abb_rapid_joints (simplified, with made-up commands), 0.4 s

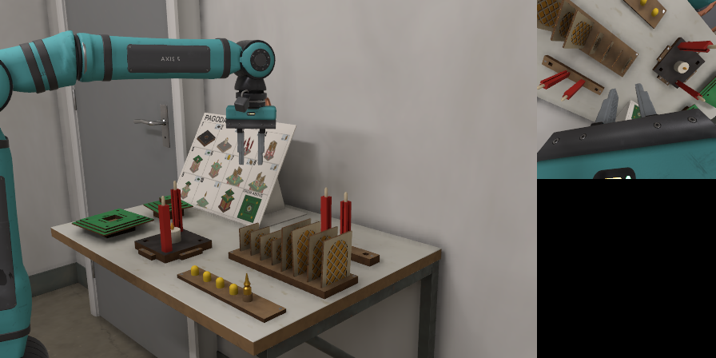R joints 3 -4 97 0 90 -64, 607 -26 230, -5 0 -100, -87 49 4, 31. Camera 22 -1142 502, 48 84 -25, 87 -50 -2
MoveAbsJ [2.6,-3.9,96.6,-0.2,89.8,-63.6], v10, fine, tool0;
g_MoveTo 31.5;

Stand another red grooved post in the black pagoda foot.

MoveAbsJ [6.4,7.3,84.7,-0.3,88.4,-97.5], v300, fine, tool0;
